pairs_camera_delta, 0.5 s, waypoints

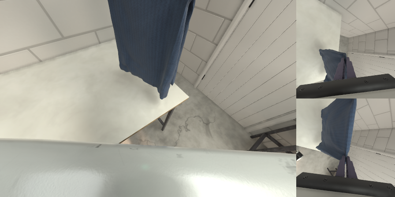R 70 -226 194, 40 1 92, 49 -85 -20, 6. L -112 -351 277, 39 1 92, 50 -84 -20, 8. Base. Head 3 57. Camera 468, 0 -54 -84

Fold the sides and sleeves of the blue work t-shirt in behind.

R: position x=+26 y=-29 z=+5 rotation rx=+5.7 ry=-2.2 rz=-10.2 grip=-2 | L: position x=+1 y=-1 z=-12 rotation rx=+5.5 ry=-2.1 rz=-10.3 grip=-1 | base forward=+0 left=+0 turn_left=+0.0 | head pan=+0.2 tilt=+0.0
